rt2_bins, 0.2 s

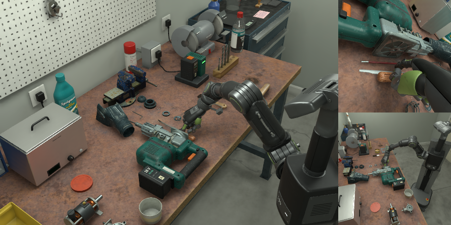R 321 -505 27, -12 0 -99, 99 0 -12, 0, tips 33 71 87, 31 104 107, 6 46 63, -12 43 58, -26 42 54. Camera 602 737 1095, -11 -79 -60, -99 15 -2

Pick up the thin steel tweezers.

0 125 128 123 128 128 128 255 128 128 128 128 128 128 128 128 128 128 128 128 128 128 128
